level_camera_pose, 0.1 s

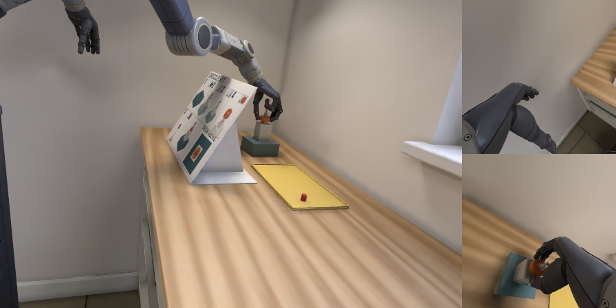R 147 211 1145, 0 100 0, 99 0 11, 33, tips 14 23 124, 24 70 125, 7 71 125, -10 41 58, -22 39 53. L -464 54 1117, 0 100 0, -1 0 -100, 96, tips 15 12 123, 21 -106 124, 4 -106 125, -13 -107 122, -28 -104 102. Base. Camera 1184, 4 30 95, 99 -12 0
R537553536500600500599500511033t500500500i500500500m500500500r500500500l500500500 L384513529500600500499500400096t500500500i500500500m500500500r500500500l500500500 B500500500

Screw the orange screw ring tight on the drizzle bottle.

R537552536500600500588500548041t500496500i500505500m500504500r500499501
